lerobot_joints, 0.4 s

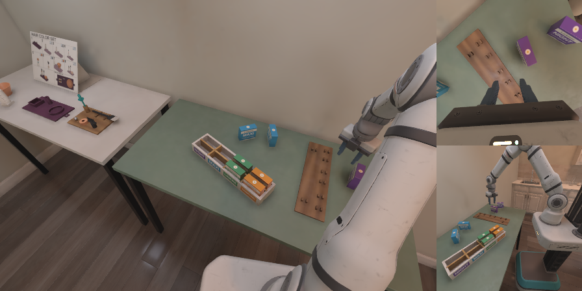R joints 25 35 100 -2 41 21, 570 -243 978, 6 -5 -100, -71 -70 -1, 45. Torso joints 558. Base. Camera 2 162 1588, 67 10 -74, 15 -99 0
{"j1.pos": 25.1, "j2.pos": 34.9, "j3.pos": 100.0, "j4.pos": -1.7, "j5.pos": 40.8, "j6.pos": 21.4, "grip.pos": 41, "t1.pos": 557.9, "forward.pos": 0.0, "left.pos": 0.0, "turn_left.pos": 0.0}

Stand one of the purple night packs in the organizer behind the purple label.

{"j1.pos": 32.1, "j2.pos": 44.6, "j3.pos": 87.8, "j4.pos": 0.5, "j5.pos": 46.8, "j6.pos": -4.0, "grip.pos": 41, "t1.pos": 557.9, "forward.pos": 0.0, "left.pos": 0.0, "turn_left.pos": 0.0}
